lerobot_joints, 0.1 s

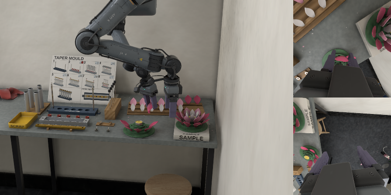R joints -52 -1 1 130 -1 -78 -1, 140 -250 242, 0 0 -100, 0 -100 0, 94. L joints -24 27 -64 100 41 -55 64, 106 110 120, 21 2 -98, 56 -82 10, 41. Torso joints 747. Base. Camera -158 -1797 898, 11 93 -36, 99 -12 1
{"right_j1.pos": -51.9, "right_j2.pos": -1.4, "right_j3.pos": 1.5, "right_j4.pos": 130.0, "right_j5.pos": -1.3, "right_j6.pos": -78.1, "right_j7.pos": -0.7, "right_grip.pos": 100, "left_j1.pos": -24.1, "left_j2.pos": 26.8, "left_j3.pos": -63.9, "left_j4.pos": 100.4, "left_j5.pos": 41.4, "left_j6.pos": -55.0, "left_j7.pos": 64.5, "left_grip.pos": 44, "t1.pos": 747.1, "forward.pos": 0.0, "left.pos": 0.0, "turn_left.pos": 0.0}

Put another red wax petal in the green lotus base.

{"right_j1.pos": -51.8, "right_j2.pos": -1.4, "right_j3.pos": 1.4, "right_j4.pos": 130.1, "right_j5.pos": -1.3, "right_j6.pos": -78.2, "right_j7.pos": -0.7, "right_grip.pos": 100, "left_j1.pos": -23.7, "left_j2.pos": 24.8, "left_j3.pos": -66.1, "left_j4.pos": 97.8, "left_j5.pos": 43.7, "left_j6.pos": -53.7, "left_j7.pos": 63.2, "left_grip.pos": 39, "t1.pos": 746.3, "forward.pos": -0.2, "left.pos": 0.0, "turn_left.pos": 0.0}
